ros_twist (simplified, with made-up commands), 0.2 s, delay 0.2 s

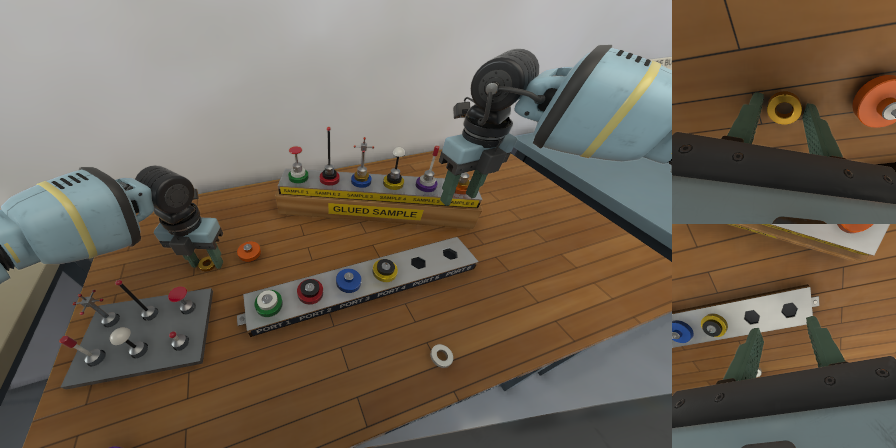R 552 -312 178, 0 -1 -100, 21 -98 1, 51. L 588 230 13, -1 -1 -100, -20 -98 1, 47. Base. Head -8 45. Camera 168 -11 518, 70 -10 -71, -14 -99 0

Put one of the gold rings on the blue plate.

right_twist: {linear: {x: 0.000, y: 0.000, z: 0.000}, angular: {x: 0.00, y: 0.00, z: 0.00}}
right_gripper: {position: 0.051}
left_twist: {linear: {x: 0.000, y: 0.000, z: 0.024}, angular: {x: 0.00, y: 0.00, z: 0.00}}
left_gripper: {position: 0.026}
cmd_vel: {linear: {x: 0.000, y: 0.000}, angular: {z: 0.00}}
head: {pan: 0.00, tilt: 0.00}
